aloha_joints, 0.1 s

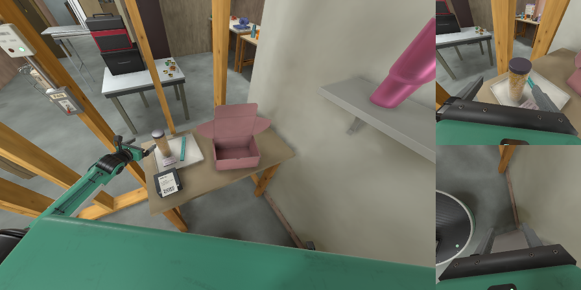R joints -52 15 7 125 -1 -52 -20, 202 -381 794, 37 -20 -91, 45 -82 36, 62. L joints -14 50 0 111 24 -25 17, 580 457 1012, 92 -8 -39, -14 -98 -13, 110. Torso joints 803. Base. Head 7 50. Camera 127 10 1590, 64 8 -76, 12 -99 0
[-0.242, 0.867, 0.005, 1.929, 0.424, -0.440, 0.303, 1.00, -0.913, 0.264, 0.115, 2.173, -0.015, -0.910, -0.355, 0.56, 0.803, 0.000, 0.000, 0.000, 0.118, 0.868]

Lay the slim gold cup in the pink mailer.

[-0.194, 0.932, -0.131, 1.833, 0.548, -0.332, 0.288, 1.00, -0.914, 0.264, 0.115, 2.173, -0.015, -0.910, -0.355, 0.56, 0.803, 0.000, 0.000, 0.000, 0.117, 0.868]
